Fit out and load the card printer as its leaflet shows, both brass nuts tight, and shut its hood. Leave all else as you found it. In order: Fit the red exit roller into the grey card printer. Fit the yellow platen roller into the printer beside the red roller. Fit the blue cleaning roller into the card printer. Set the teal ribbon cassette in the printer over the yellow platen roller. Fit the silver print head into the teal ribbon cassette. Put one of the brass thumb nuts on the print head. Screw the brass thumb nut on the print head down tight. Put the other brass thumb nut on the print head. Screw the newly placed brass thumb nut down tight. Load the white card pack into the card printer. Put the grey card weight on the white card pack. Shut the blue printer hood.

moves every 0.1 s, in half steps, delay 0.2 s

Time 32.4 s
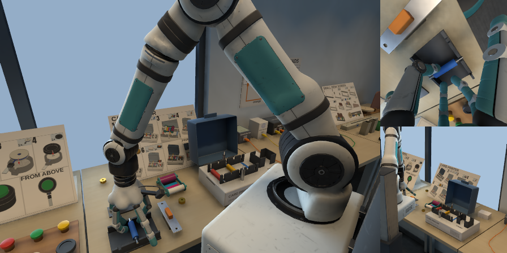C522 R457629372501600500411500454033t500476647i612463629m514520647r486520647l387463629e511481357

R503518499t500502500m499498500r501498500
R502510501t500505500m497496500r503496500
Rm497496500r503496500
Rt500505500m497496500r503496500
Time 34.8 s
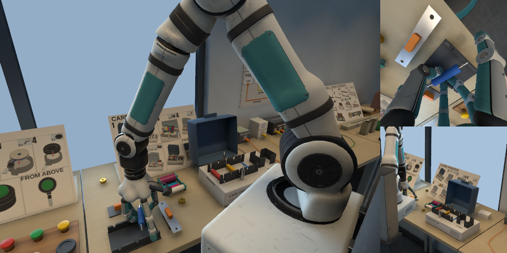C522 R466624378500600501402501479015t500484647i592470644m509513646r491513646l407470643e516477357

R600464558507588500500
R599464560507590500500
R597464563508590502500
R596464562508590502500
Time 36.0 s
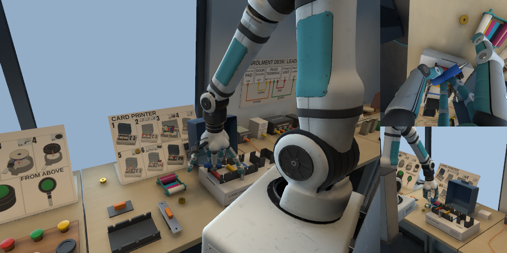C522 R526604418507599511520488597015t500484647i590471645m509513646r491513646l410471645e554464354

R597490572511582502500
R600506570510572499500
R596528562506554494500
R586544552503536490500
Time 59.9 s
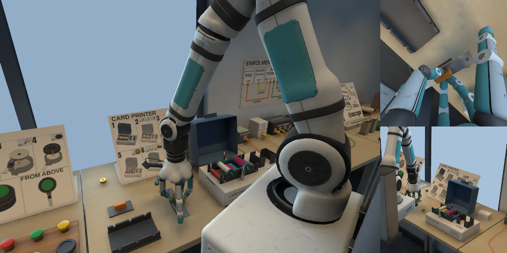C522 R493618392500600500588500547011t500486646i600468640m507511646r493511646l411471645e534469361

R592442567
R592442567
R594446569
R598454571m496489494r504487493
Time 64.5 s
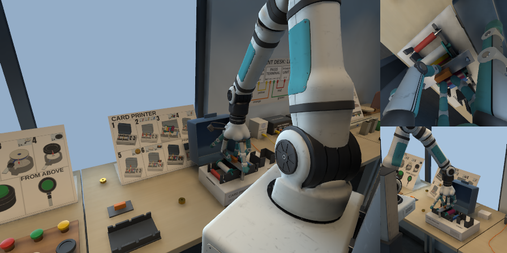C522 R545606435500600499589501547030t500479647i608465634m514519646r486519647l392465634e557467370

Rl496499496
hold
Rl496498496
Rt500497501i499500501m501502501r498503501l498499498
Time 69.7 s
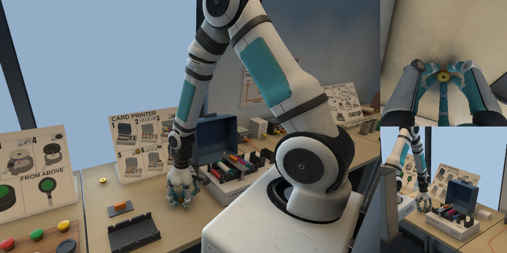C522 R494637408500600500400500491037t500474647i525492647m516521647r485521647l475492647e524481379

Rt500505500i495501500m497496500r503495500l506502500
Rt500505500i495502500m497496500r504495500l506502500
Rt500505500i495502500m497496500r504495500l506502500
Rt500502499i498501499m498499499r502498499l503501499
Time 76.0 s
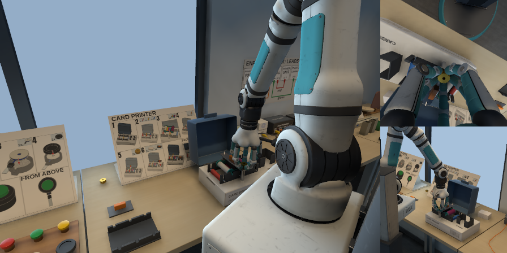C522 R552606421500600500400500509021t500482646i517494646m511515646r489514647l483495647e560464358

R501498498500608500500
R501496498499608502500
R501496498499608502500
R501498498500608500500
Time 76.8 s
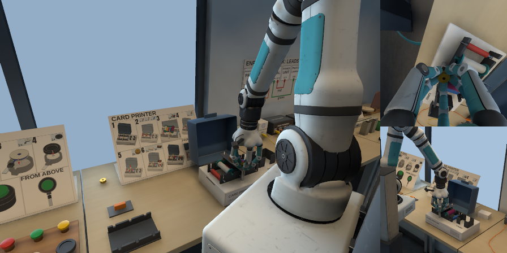C522 R552606421500600500512500599021t500482646i517494646m511515646r489514647l483495647e560464358

R503496499502608501500
R502496501500608500500
R502498501500608500500
R502498501500608500500
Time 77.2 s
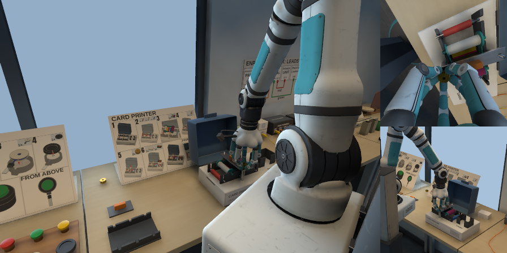C522 R552606421500600500579500561021t500482646i518494646m511515646r489514647l484494647e560464358

R502496501500608500500
R503496499500608500500
R503498499501608498500m490489492r509489492l515504491
R503498499501608498500t500505498i493502497m495495497r505494497l507502497
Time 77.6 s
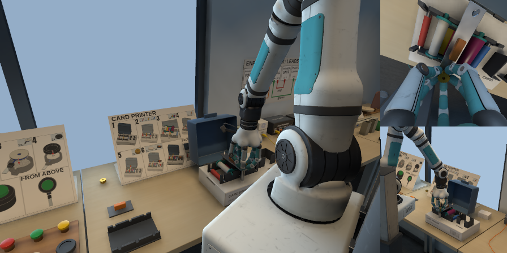C522 R552606421500600499597500476021t500482646i517494646m511515646r489514647l483494647e560464359

R503498499500608500500t500501500i500501500m500501500r501500500l501500500
R503498499502568501500t500499500i501500500r500501500l499500500
R503498499500484500500m500501499
R503498499500418500500t500499499i501500499m500501499r500500499
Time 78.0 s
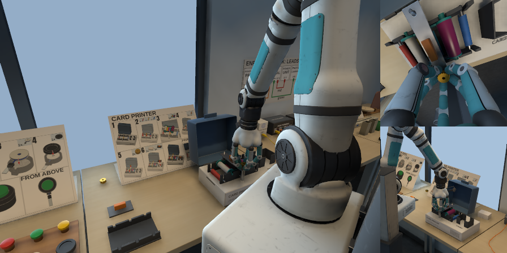C522 R552606421500600500559500419022t500481647i518493647m512515647r489515647l482494648e560464359

R501500498500394500500t500499499i502499500m501501500r499501499l500500499
R501500498500392500500t500496499i505498500m503504500r497504499l496499499
R500500500500392500500t500496500m502503501r497505500l494499499
R502498501500392500500i502500500r498503500l496499499
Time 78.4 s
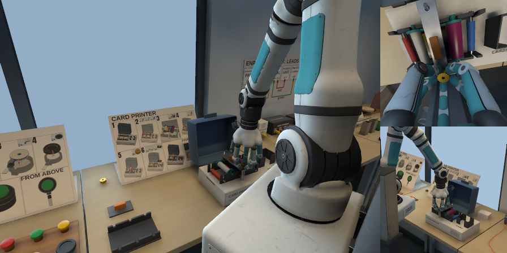C522 R552606421500600500585500448025t500479647i520493646m512516646r488516647l481493648e560464358

R502498501500392500500t500499500
R500500500500392500500
R501500498500392500500
R501500498500392500500
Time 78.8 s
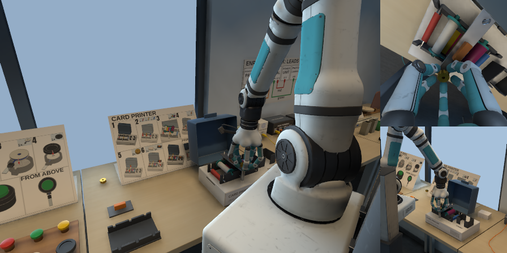C522 R552606421500600500597500524033t500475646i523492646m514519647r485519647l477492646e560464358

R500498500500392500500
R500498500500392500500
R502498501500392500500
R503500499500392500500
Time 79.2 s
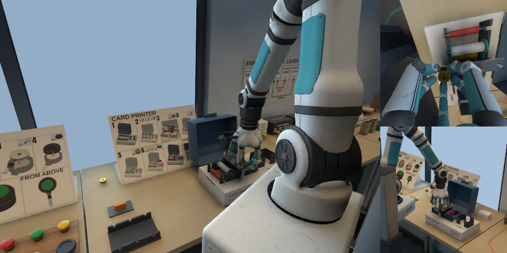C522 R552606421500600500550500587033t500475646i523493646m514520647r485519646l477492646e560464358

R501500498498392499500
R500500500498394499500
R500500500500394500500
R500498500500392500500
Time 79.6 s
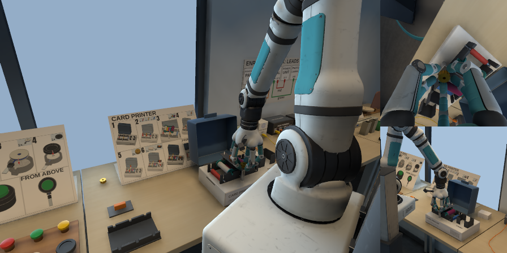C522 R552606421500600500473500596033t500475646i523493646m514520647r485519646l477492646e560464358

R501498498500392500500
R502498501500392500500
R502500501500392500500
R500500500500392500500
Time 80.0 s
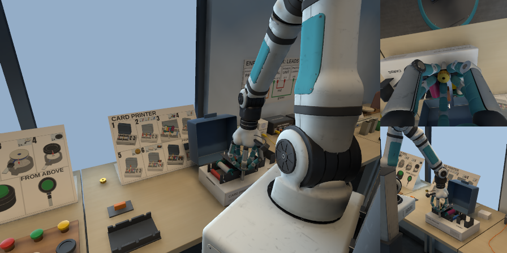C522 R552606421500600500412500548033t500475646i523493646m514520647r485519646l477492646e560464358

R501500498500392500500
R501498498500392500500
R500498500500392500500
R500500500500392500500t500501500i499500500m499498499r501499500
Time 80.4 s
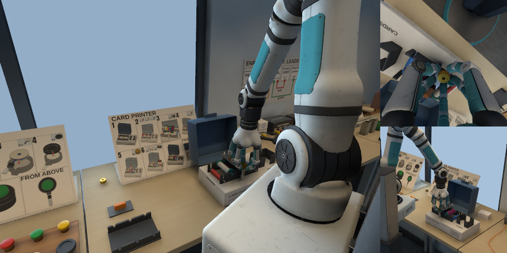C522 R552606421500600500405500470033t500475646i523493646m514520647r485519646l477492646e560464358

R502500501500392500500t500504500i495501500m497495499r503496500l504501500
R503498499500396500500t500508500i495502500m497496500l507502500
R501498498500430500500m497497500r503496500l509503500
R501500498500470500500i495502500m497496500r503496500l504501500
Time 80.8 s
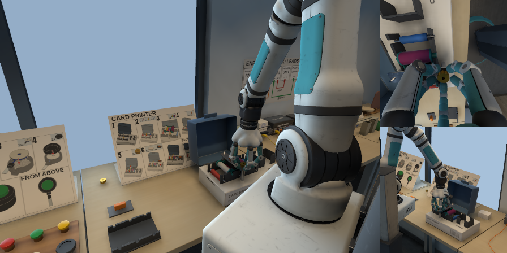C522 R552606421500600500455500411030t500477646i522493647m513518646r486518647l477493646e560464358

Rt500499500i495501500m500499500r501500500l499500500
R501500498t500504498i496501497m497496497r503496497l505503497
R501500498500504500500t500508496i491503494m494491494r507491494l512505494
R500500500500536500500t500511495i488504493m493489493r509489493l515506492
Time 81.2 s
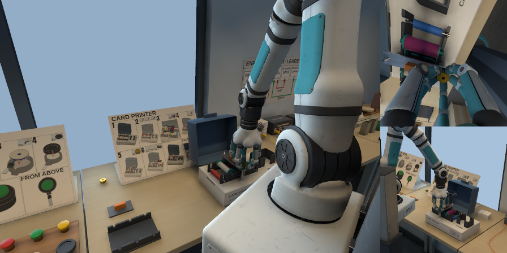C522 R552606421500600500486500401023t500481647i518494647m511516647r488516648l481493647e560464358

R501500498500578500500t500508496i491503495m495492495r507491495l512505494
R501500498500602500500m494492495r505491495
R501498498500608500500t500508496i489504494m492491494r505489494l512504494
R501498498500608500500t500510495i487505493m491489493r507487492l515504492
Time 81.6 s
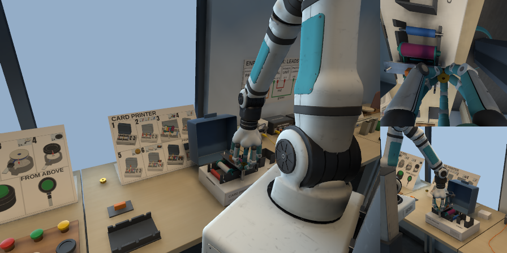C522 R552606421500600500459500409021t500482646i517494646m511514646r490516646l482494646e560464358

R501500498500608500500t500511494i487505492m491489492
R501500498500608500500
R501498498500608500500l515505491
R500498500500608500500r507486492
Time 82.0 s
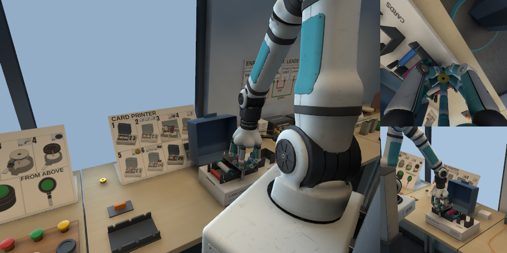C522 R552606421500600500406500466020t500482646i517494646m510515646r489515646l482494647e560464358

R500500500500608500500
R503498499500608500500
R503498499500608500500
R503498499500608500500
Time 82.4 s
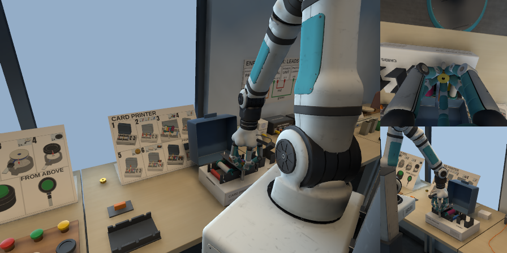C522 R552606421500600500410500543020t500482646i517494646m510515646r489515646l483494646e560464358

R503498499500608500500
R503498499500608500500
R503498499500608500500
R503498499500608500500
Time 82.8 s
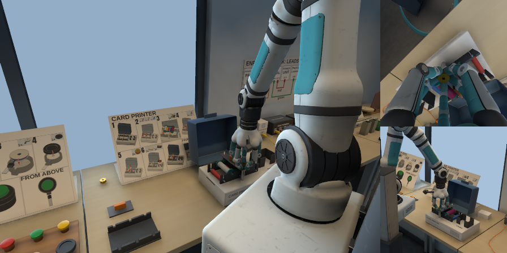C522 R552606421500600500468500595020t500483646i517495646m510515646r489515646l483494646e560464358

R503498499500608500500
R503498499502608501500
R503498499502608501500
R503498499500608500500
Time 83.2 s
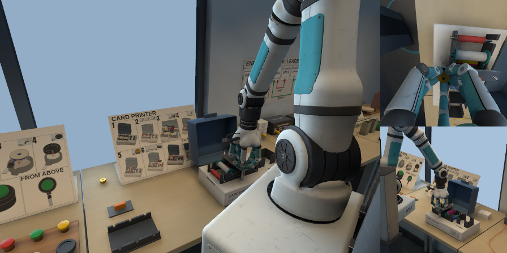C522 R552606421500600500546500589020t500483646i517494646m511515646r489515646l483494646e560464359

R503498499500608500500
R502498497500608500500
R502498497500608500500
R502498497500608500500
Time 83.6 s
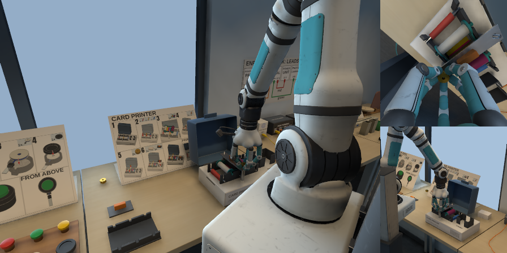C522 R552606421500600500596500530020t500482646i517494646m511515646r489515646l483494646e560464359

R502498497500608500500
R502498497500608500500t500506497i492503496m495493496r503492496l508503496
R502498497500608500500t500501500i499500500m499499500r500499500l501500500
R501498498500582500500t500499500i501500500m500501500r500501500l499500500
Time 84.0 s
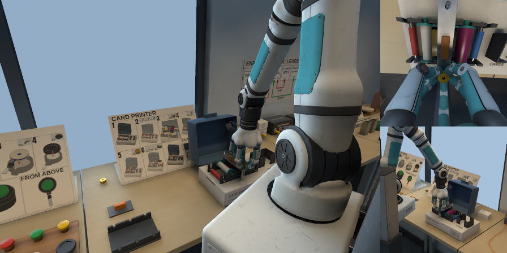C522 R552606421500600500588500452020t500482646i517494646m511515646r489515646l483493646e560464358

R501500498500502500500m500501500r499501500
R501500498500430500500t500500499i501500499m500501499l500500499
R501500498500398500500t500499499m501501499r499501499l499500499
R501498498500392500500t500497500i503499500m503503500r498503500l496499500
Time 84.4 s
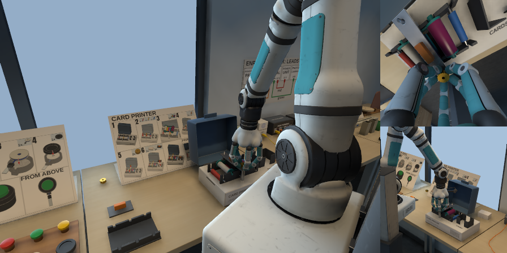C522 R552606421500600500557500418024t500480647i519494647m511516646r489516647l481493647e560464358

R501498498500392500500t500497499i504499500l497499500
R500500500500392500500t500498500i503499500m501502500
R502500501500392500500t500499500i501499500r499501500l499500500
R502500501500392500500m500501500r499501500
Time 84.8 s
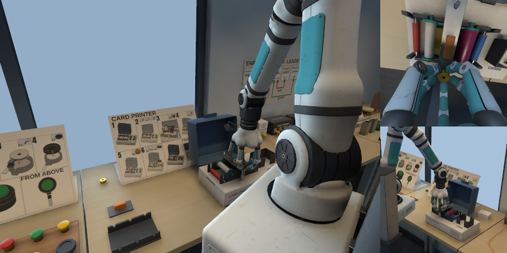C522 R552606421500600500598500481029t500477646i522493646m513518646r487518646l479492646e560464358

R502498501500392500500m501501501
R500498500500392500500t500499500l499500500
R500498500500392500500
R501500498500392500500
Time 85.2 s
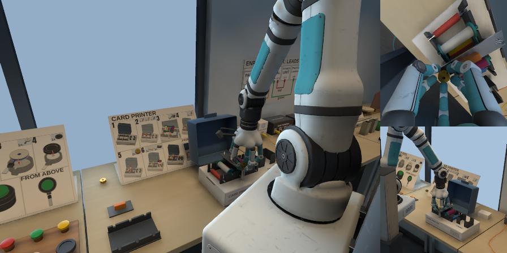C522 R552606421500600500582500557032t500476646i523492646m514519646r486519647l478492646e560464358

R501500498498392499500i500500501
R500500500498392499500
R502500501500392500500
R502498501500392500500
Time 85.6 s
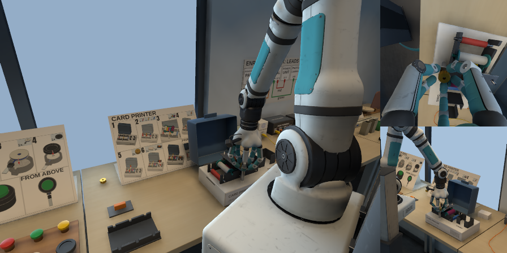C522 R552606421500600500506500600033t500475646i523492647m514520647r486520647l477492646e560464358

R501498498500392500500
R500498500500392500500
R500500500500394500500
R500500500500394500500
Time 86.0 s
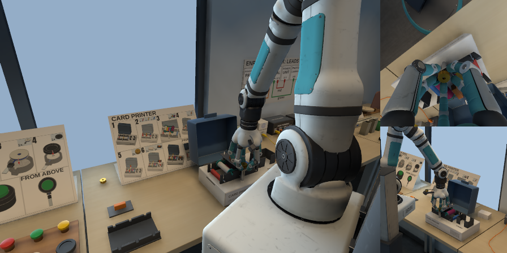C522 R552606421500600500441500580033t500475646i523492647m514520647r486520647l477492646e560464358

R501500498500392500500
R503498499500392500500
R502498501500392500500
R500500500500392500500
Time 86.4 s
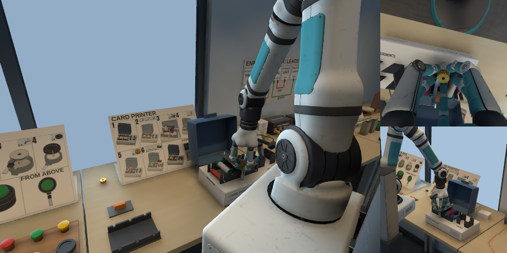C522 R552606421500600500401500514033t500475646i523492647m514520647r486520647l477492646e560464358

R500500500500392500500
R501498498500392500500i498501500m499499500r501499500
R501498498500392500500t500504501i495502500m497496500r503496500l503502501
R500500500500392500500t500507501i494502500l507503501
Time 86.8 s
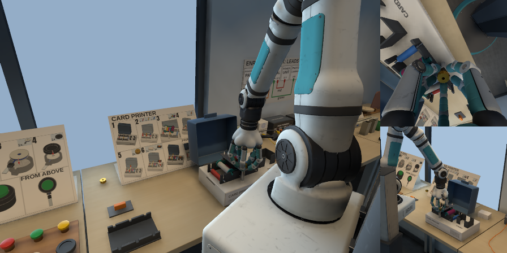C522 R552606421500600500421500439033t500475646i523492647m514520647r486520647l477492646e560464358

R502500501500420500500t500505500i494502500m497495500r503496500l505502500
R502500501500464500500t500503500i494502500m497495500r503496500l506502500
Ri497501498m499499499r501499499l503501498
Rt500507497i492502495m496495496r505494496l509503495
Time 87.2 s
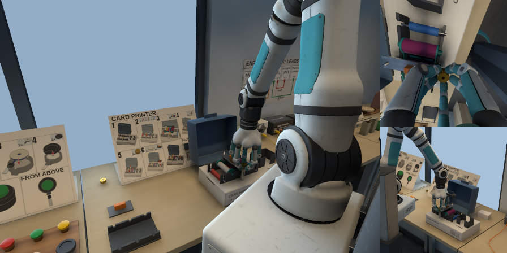C522 R552606421500600500481500402024t500480648i518494648m512516647r488516647l481494648e560464359

Rt500511495i487504492m493490493r508490493l514505492
R501498498500528500500t500509495i488503493m494491494r507491494l513504493
R501498498500570500500i489503494m494492495l512504494
R499498497500598500500m493493495
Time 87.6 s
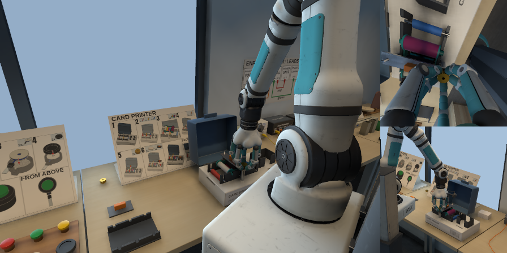C522 R552607421500600500485500401022t500481647i517495647m511515646r489515647l482494647e560464359

R501496498500606500500t500509495i488505493m492492494r507489494l514503493
R501496498500608500500t500511495i486505492m490491493r508488493l516503492
R501498498500608500500t500511494i485506491m490490492r509487491l517503490
R501498498500608500500
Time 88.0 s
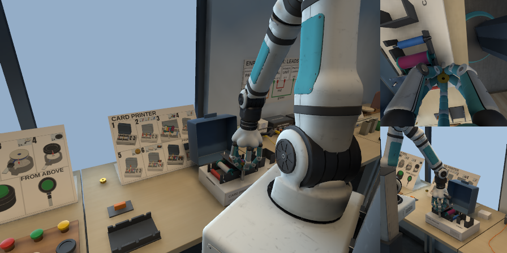C522 R552607421500600500430500429021t500482647i516494647m511514646r489516646l482495647e560464359

R501496498500608500500l517503491
R501496498500608500500m490490493
R501496498500608500500
R501496498500608500500
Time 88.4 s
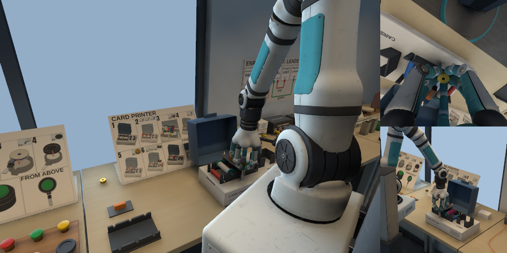C522 R552607421500600500400500501021t500482646i516495646m511514646r489515646l482495647e560464359

R501496498500608500500
R501496498500608500500
R501496498500608500500m489490492r508486491l517502491
R503498499500608500500
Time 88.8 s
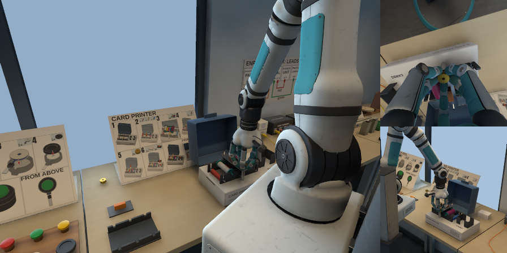C522 R552607421500600500431500572021t500482646i516495646m511514646r489516646l482495647e560464358

R503498499500608500500
R503496499500608500500
R503496499500608500500
R503496499500608500500
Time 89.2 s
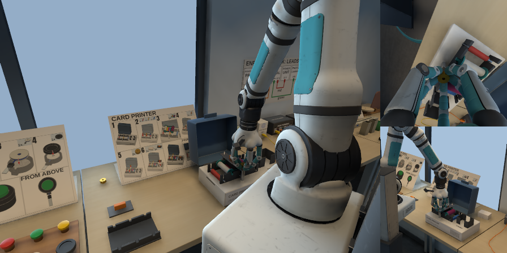C522 R552607421500600500503500600021t500482646i517495646m511515646r489515646l483495647e560464359

R502496497502608501500
R502496497502608501500
R502496497500608500500
R502496497500608500500
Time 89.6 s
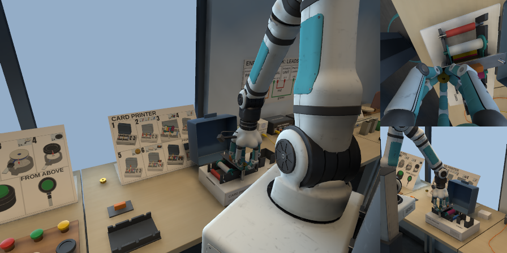C522 R552607421500600500574500567021t500482646i517495646m511515646r489515646l483494647e560464359

R502496497500608500500i484504491m489490492r510487491l516504491
R502496497500608500500
R502496497500608500500
R502496497500608500500t500507497i490503495m493493495r506492495l511502495
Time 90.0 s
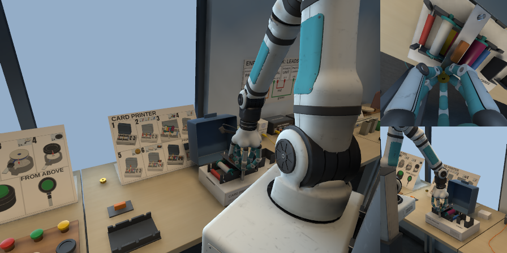C522 R552607421500600500600500494021t500482646i517495647m511515646r489515646l483494647e560464359

R502496497500608500500t500502499i498501499m498498499r501498499l503500499
R502498497500594500500t500499500i501500500m500501500r499500500l500499500
R501498498500520500500m500501500r499501500l500500499
R501498498500440500500t500500499i500501499m500501499l500500499
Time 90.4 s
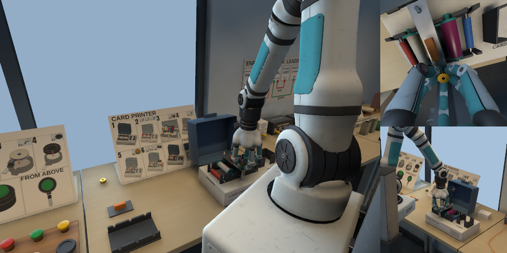C522 R552607421500600500565500424022t500481647i517494647m511514646r489515646l482494647e560464359

R501498498500400500500t500500499i501500499m500501499l499500499
R501498498500392500500t500497499i503499499m502503500r498503500l496499500
R501498498500392500500t500496500i503498500m503504501l496499500
R500500500500392500500i503499500m502503500
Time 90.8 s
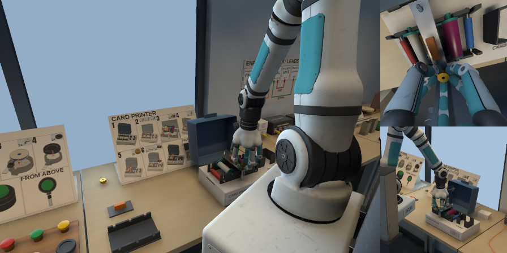C522 R552607421500600500581500441025t500479647i520495647m512516646r488516646l481494647e560464359

R500500500500392500500t500499500m501501500
R500500500499392502500i501499500
R502498501499392502500m500501500
R502498501500392500500
